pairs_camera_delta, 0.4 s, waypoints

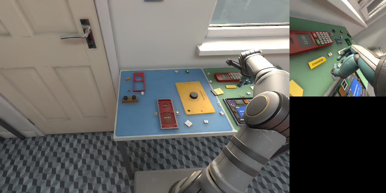R 485 -53 703, -1 68 74, 92 -29 28, 6, tips 15 26 91, 15 53 92, 6 37 62. Base. Head -3 48. Camera 1327, 0 -67 -74

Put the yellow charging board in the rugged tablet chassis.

position x=-29 y=-14 z=+25 rotation rx=+0.3 ry=+14.6 rz=+15.2 grip=-1 thumb thumb_x=+0 thumb_y=+0 thumb_z=+0 index index_x=+0 index_y=+0 index_z=+0 middle middle_x=+0 middle_y=+0 middle_z=+0 | base forward=+0 left=+0 turn_left=+0.0 | head pan=-0.2 tilt=+0.0
